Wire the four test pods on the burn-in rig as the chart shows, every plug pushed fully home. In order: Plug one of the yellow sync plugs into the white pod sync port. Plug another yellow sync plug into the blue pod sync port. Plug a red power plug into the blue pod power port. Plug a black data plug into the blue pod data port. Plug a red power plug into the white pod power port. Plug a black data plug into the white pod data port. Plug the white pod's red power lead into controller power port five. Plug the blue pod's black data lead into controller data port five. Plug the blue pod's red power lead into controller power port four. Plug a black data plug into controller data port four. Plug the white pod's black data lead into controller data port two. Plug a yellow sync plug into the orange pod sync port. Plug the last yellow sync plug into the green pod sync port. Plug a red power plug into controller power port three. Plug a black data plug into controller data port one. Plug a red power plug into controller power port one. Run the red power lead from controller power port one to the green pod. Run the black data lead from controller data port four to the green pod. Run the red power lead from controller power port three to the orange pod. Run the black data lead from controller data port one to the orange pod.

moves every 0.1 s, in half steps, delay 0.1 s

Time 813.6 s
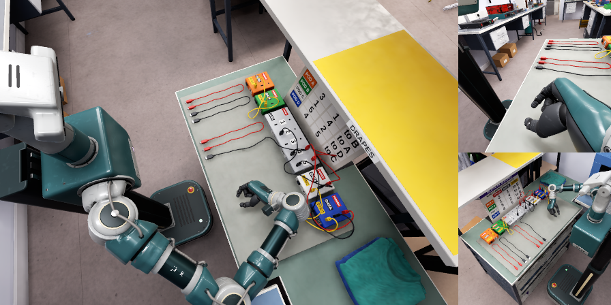C567 R498708287437574477465500594011t515528625i515565625m506544574r490540566l479539559e487657217

B501555499
B502562500
B502566499
B502567499
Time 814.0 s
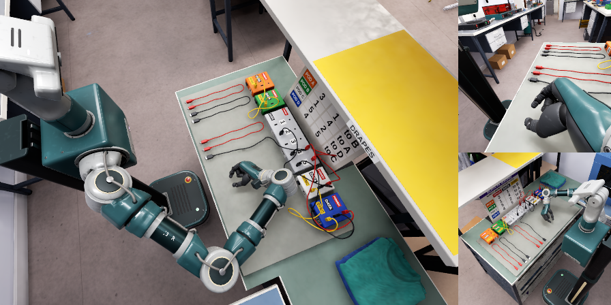C567 R490708308437574477465500594011t515528625i515565625m506544574r490540566l479539559e480657238

B502566499
B502563499
B502557499
B501548499
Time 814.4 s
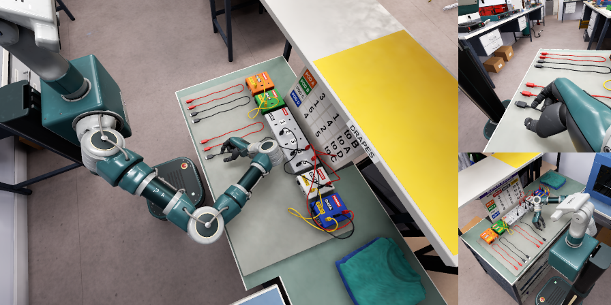C567 R482708334437574477466500594011t515528625i515565625m506544574r490540566l479539559e470657263

B501537500
B501525500
B501513500
hold
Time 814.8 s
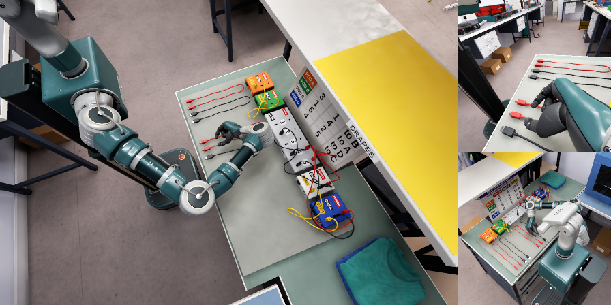C567 R476708350437574477466500594011t515528625i515565625m506544574r490540566l479539559e465657279

hold
hold
hold
hold
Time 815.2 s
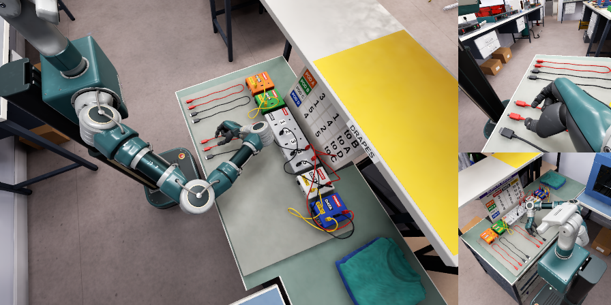C567 R476708350437574477466500594011t515528625i515565625m506544574r490540566l479539559e465657280

hold
hold
hold
R493504499
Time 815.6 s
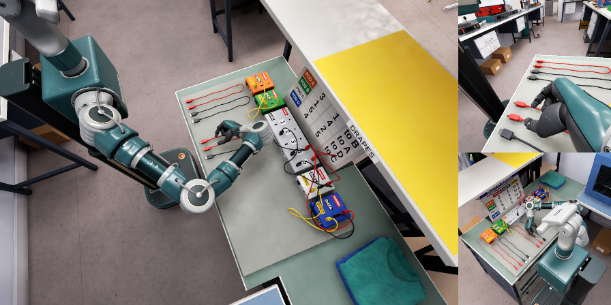C567 R476708350437574477466500594011t515528625i515565625m506544574r490540566l479539559e465657280

R485512497
R474522494
R467528493
R461534492
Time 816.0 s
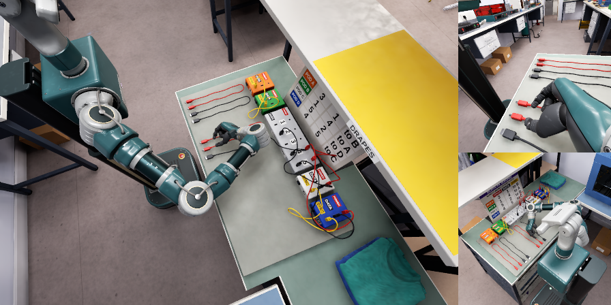C567 R473711349437574477466500594011t515528625i515565625m506544574r490540566l479539559e464658278

R463536491
R467534490
R472528495
R480524497
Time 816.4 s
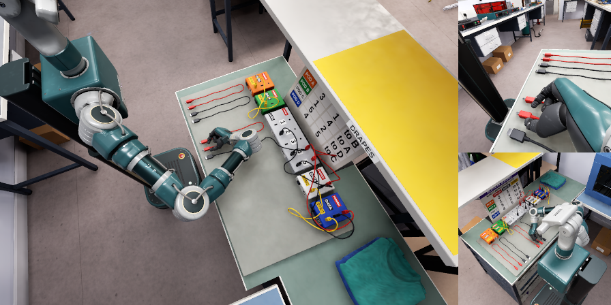C567 R466718347437574477466500594011t515528625i515565625m506544574r490540566l479539559e460660275

R487520498
R492514498
R495508498
hold
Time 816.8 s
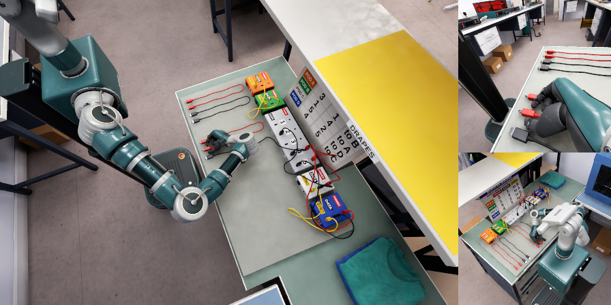C567 R464721347437574477466500594010t516529625i515565625m506544574r490540566l479539559e459661275

Rt499504499i500498500
Rt499506500i500496500
Ri500495500
Rt498505500i500495500
R495506498t499507499i501494500
Rt499507499i501493499
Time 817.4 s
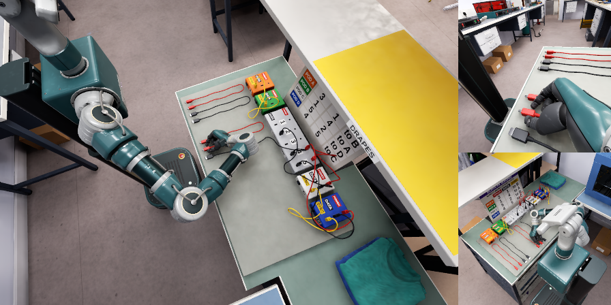C567 R464721347437574477466500594006t516532625i515563626m506544574r490540566l479539559e459661275

Rt499507499i501492499
Rt498502499i500495499
Rt499507497i501489497m500500499r500500499l500500499
Rt500513495i502484494m500500497r500500497l501500497
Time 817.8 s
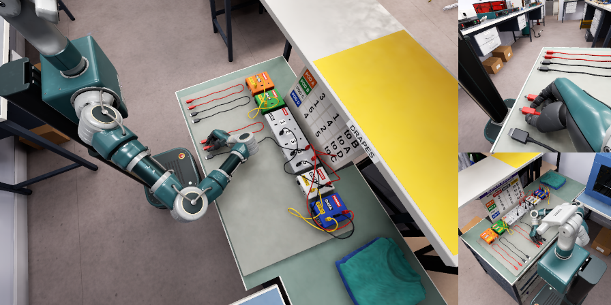C567 R464721347437574478466499594001t516536625i516562627m506544574r490540566l479539559e459661275

Rt501516494i503481493
Rm500500497r500500497l501501497
Rm500500497r500500497
Rt501514495m500500497l500500498
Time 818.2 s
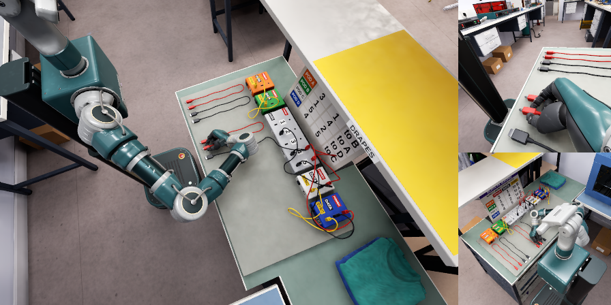C567 R464721347437574478466499594000t516538624i516561626m506544571r490540562l479540556e459661275

Rm500500497r500500497l500500498
R495504496
R495498496m500500497r499501497l500501498
R498490496498500496500
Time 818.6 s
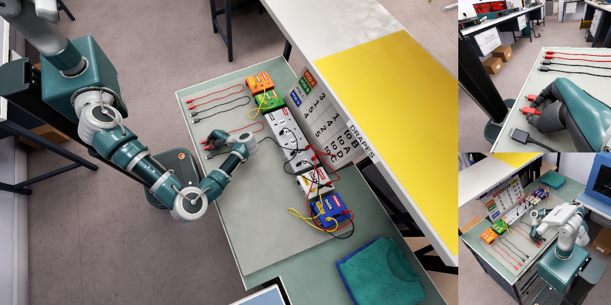C567 R464721347437574478466499594000t516538624i516561626m507544568r491540559l479540553e459661275

R504472498501504493500t502514495m500500497l500501498
R510454501502512487500t501510497i502486495m500500497r500501499
R520440503503520480500t501506498i502490497m500501498l500501499
R531432503506528474500r500502499
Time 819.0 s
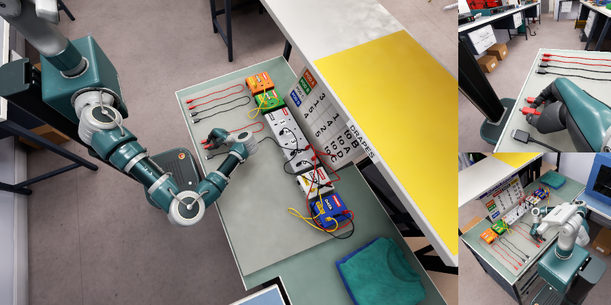C567 R466715346441578482471501596000t516537624i516560626m507544564r490542557l478541551e457658271

R540430503508532468500i501491497r500501500
R546434505506536465500m500500501l500499501
R556442506502538462500
R564452508500538462500e479460475
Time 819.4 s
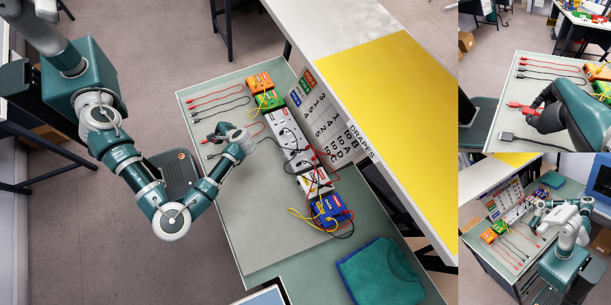C567 R476702348458591497495501600001t516536624i516559626m507545564r490543557l478541552e452648262

R571460509496538463500e491468487
R575466512493536463500t501509497
R577468512493536463500
R579468511492538461500t501511497i502490497m500500499l501501500
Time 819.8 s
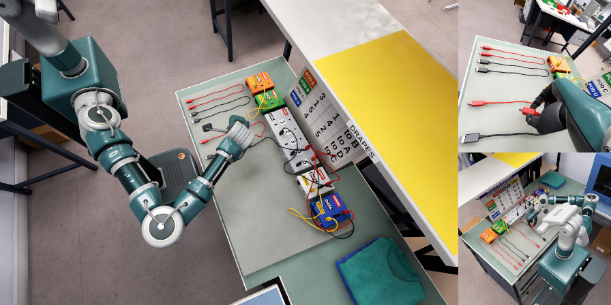C567 R493694350484599501521502598001t516536624i516559626m507545564r490543557l478541552e449642259

R580472513491538462500t501512496i502488496l501501499
R581476515489538463500t501513496i502486496r500500499
R587482517485536465500t501515495i502485495
R591490516482536467500t502516494i503483494
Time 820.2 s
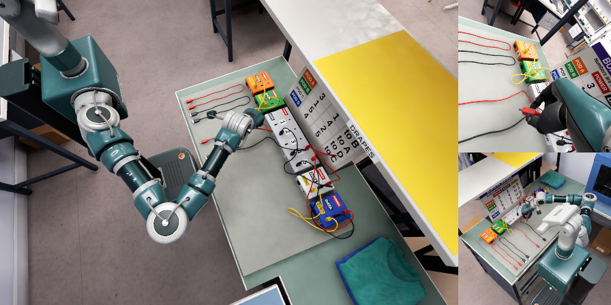C567 R511689352509599495547500588001t516537624i516559626m507545563r490543556l478542551e453642262

R596498518478538469500
R599504519475538470500
R601506518473538471500e561522583
R601506518473540471500e560514588
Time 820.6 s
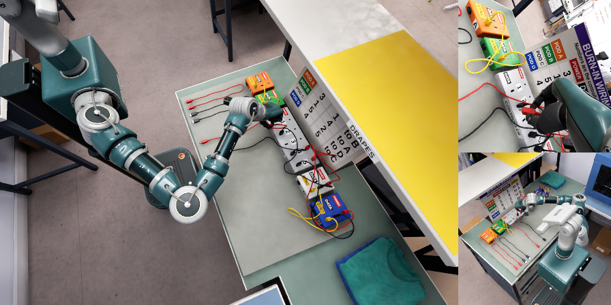C567 R532688355526593476568500573000t516537624i516559626m507545563r490543556l478542551e463646273

R601508518471540472500
R598510517471538472500
R585520510473534476500
R569534501475532479500
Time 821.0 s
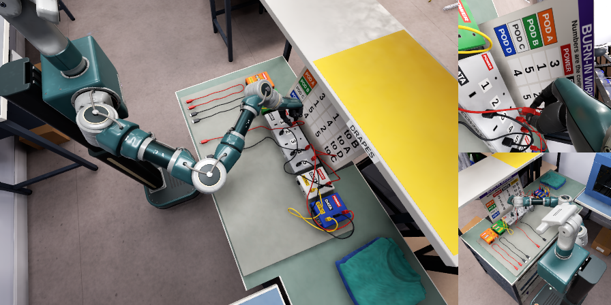C567 R554690357533581451585498553000t516537624i516559626m507545563r490543556l478542551e475649293

R547546490477528483500
R528554485480522488500
R513552482486514492500
R505542484490508494500t501513496i502485495m500500499r500501500
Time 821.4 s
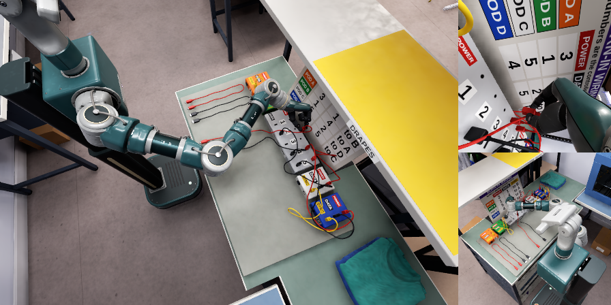C567 R563699355530569434593495537000t516537624i516559626m507545563r490543556l478542551e479654308

R501526490t500508498i501490497
R498516496497502499500t499507498i501491497m499500500
Rm500500501r499500500l500500501
Rr499499501
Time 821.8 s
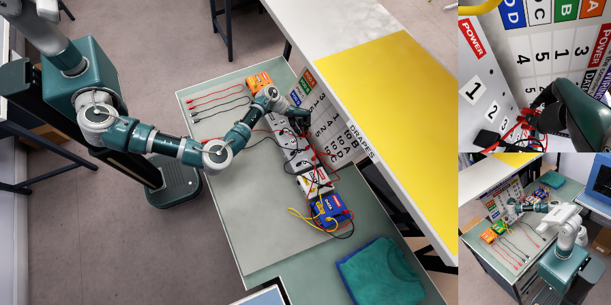C567 R564704352530566431594494535001t516536625i516559626m506545563r490543556l478542551e478657310

R498498501m500500501
hold
hold
hold
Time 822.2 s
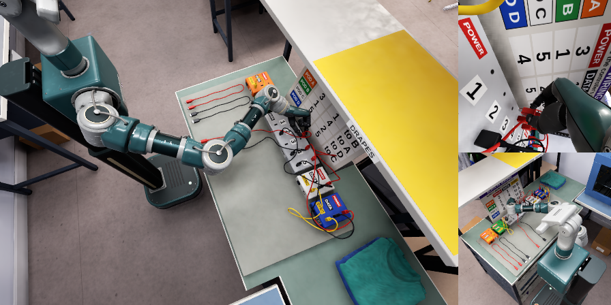C567 R564704352530566431594494535001t515536624i516559626m506545564r489542557l478542552e478657310

hold
hold
hold
hold
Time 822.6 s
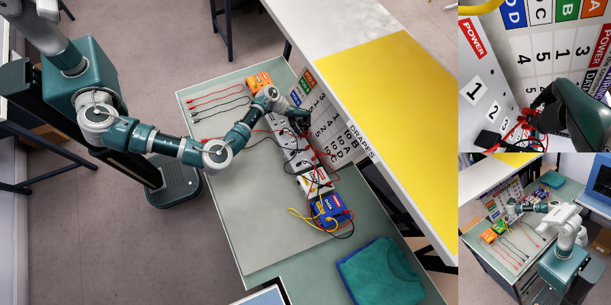C567 R564704352530566431594494535001t515536624i516559626m506545564r489542557l478542552e478657310

hold
hold
hold
hold
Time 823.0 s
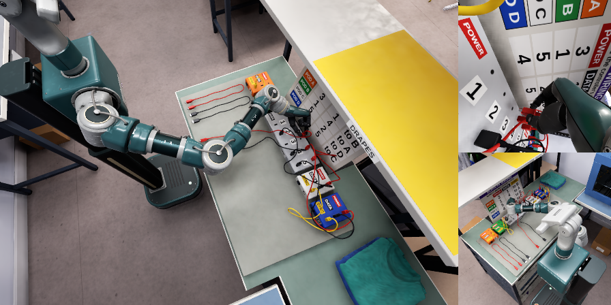C567 R564704352530566431594494535001t515536624i516559626m506545564r489542557l478542552e478657310

hold
hold
hold
R498502501502500504500
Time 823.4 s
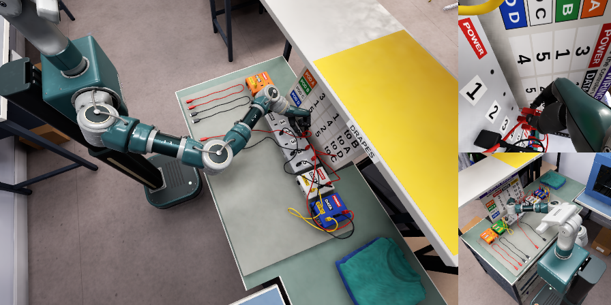C567 R564704352530566431594494535001t515536624i516559626m506545564r489542557l478542552e478657310

R499506503503500505500
R499510503504500507500
R497514504503500510500
R497512504
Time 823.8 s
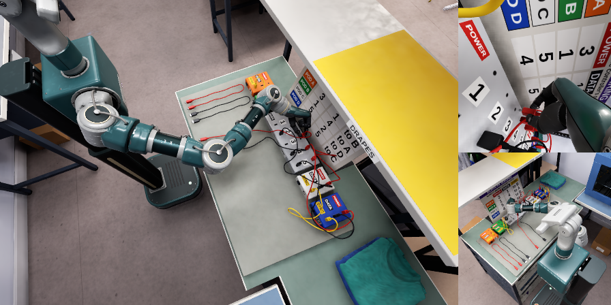C567 R564706353527569433594498535001t515536624i516559626m506545564r489542557l478542552e478657311

R496510502
R498506501
R498504501
hold
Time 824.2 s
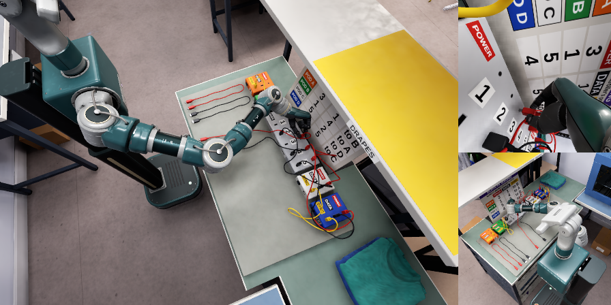C567 R564708353525570433594500535001t515536624i516559626m506545564r489542557l478542552e478658312

hold
Rt502510497i502489497
Rt502511497i502488496r500501499
Rt502514496i503485495m500500499l500500499
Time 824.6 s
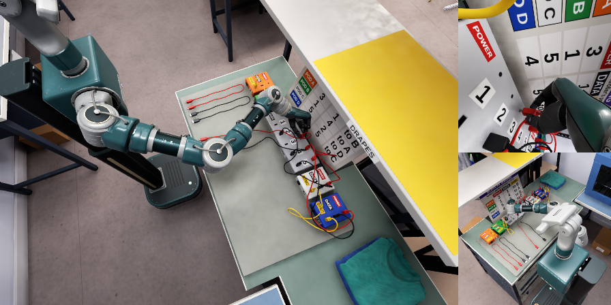C567 R564708353525570433594499535001t514536624i516559626m506545564r489542557l478542552e478658312

R496496500t502515495i503484494
R496494500t503517494i503482493e502492499
R497490499498500496500
R497486499496500493500t501512496i501487496
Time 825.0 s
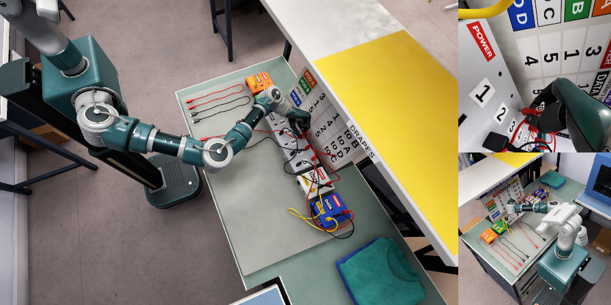C567 R564708353525570433594500535000t515537624i517559626m506545563r490543556l478542551e478658312

R496490500496500489500t501508498i501491498
R497494499496500489500i501491497m500500501
R497498499496500493500i501490497l501500501
Rr500499501
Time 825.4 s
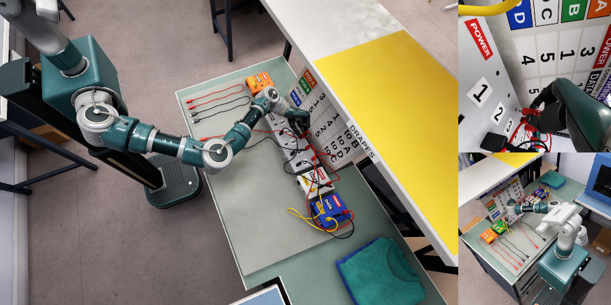C567 R564706353530566431593494535001t515536625i516559626m506545563r490543556l478542551e478657311

hold
hold
R498502501
R498506501501500497500
R498508501
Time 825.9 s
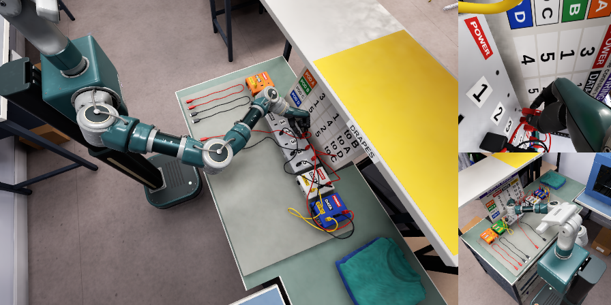C567 R564706353530565431593494535001t515536625i516559626m506545564r490542557l478542552e478658311

R498508501
R498508501
R496506502
hold
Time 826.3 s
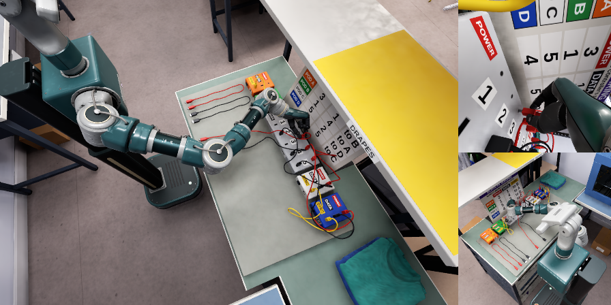C567 R564708353531565431593493535001t514536625i516559626m506545564r490542557l478542552e478659311

Rt502511497i502488497
R497502499t502513496i502487496r500501499
Rt502514496i502485495m500500499l500500499
Rt503519493i503480492
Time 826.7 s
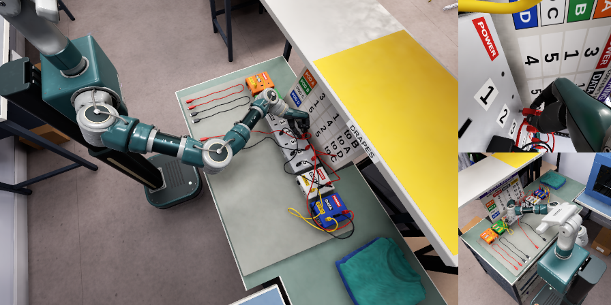C567 R564708353531565431593492535001t514536625i516559626m506545564r490542557l478542552e478659311

R496504500t504528488i505472487m500500501
R495508498t505532485i506468484m500500501
R495512498i507467483m500501500
R494514497t506532485m500500499
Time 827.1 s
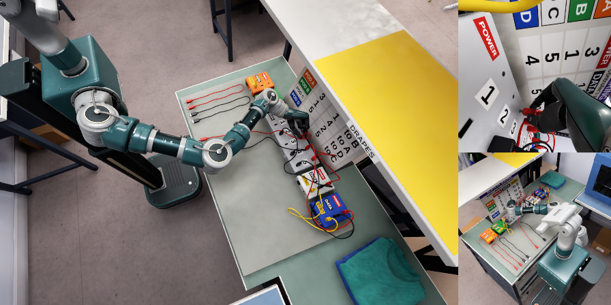C567 R564709353531565431593492535000t513538624i516559626m507545564r490543556l478542551e478659311

R494516497
R494518497
R494516497
hold
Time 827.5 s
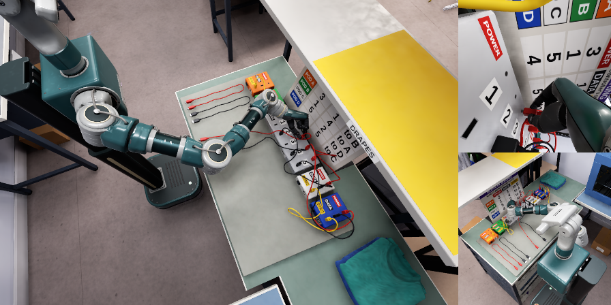C567 R564709353532565431593491535000t512538624i516559626m507545563r490543556l478542551e477660311

hold
R494516497t507532484i507466482r500500499
R493518495t507533483i507465481
R491520496
